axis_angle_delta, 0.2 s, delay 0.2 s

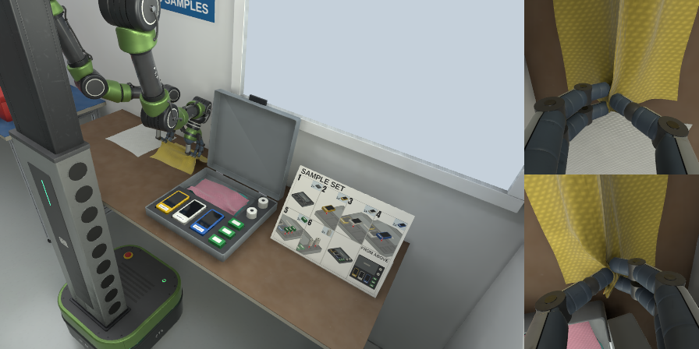R 443 -100 63, 13 0 -99, 99 -3 13, 0, tips 0 -7 142, 12 6 144, -12 9 145. L 447 93 63, 13 0 -99, -99 3 -13, 0, tips 0 7 142, 12 -10 145, -12 -8 145. Base. Camera -579 -1056 982, 70 40 -59, 55 -83 9

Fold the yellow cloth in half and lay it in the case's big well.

right position: -1.0 -0.1 5.3; rotation: -0.04 -1.00 0.08 10.8; thumb: 0.0 1.6 -0.9; index: 0.0 -1.2 -0.5; middle: 0.0 -1.4 -0.6
left position: -1.1 0.1 5.3; rotation: -0.01 -1.00 0.08 10.8; thumb: 0.0 -1.5 -0.8; index: 0.0 1.4 -0.6; middle: 0.0 1.2 -0.6
base: 0.0 0.0 0.0
